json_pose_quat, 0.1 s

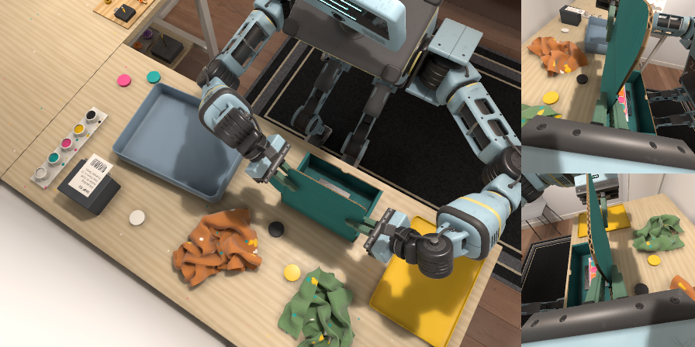R 586 86 196, 0 78 -63, 100 2 2, 13. L 586 249 169, -6 -85 -53, -100 7 0, 7. Base. Camera 889 240 1124, -28 -24 -93, -54 84 -5
{"right": {"position": [0.586, 0.086, 0.196], "rotation": [0.303, -0.627, -0.648, -0.309], "gripper": 0.013}, "left": {"position": [0.586, 0.249, 0.169], "rotation": [0.356, 0.597, -0.638, 0.332], "gripper": 0.007}, "base": [0.000, 0.000, 0.000]}

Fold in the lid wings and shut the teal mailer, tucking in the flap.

{"right": {"position": [0.588, 0.057, 0.219], "rotation": [0.303, -0.628, -0.647, -0.310]}, "left": {"rotation": [0.355, 0.598, -0.638, 0.332], "gripper": 0.000}}
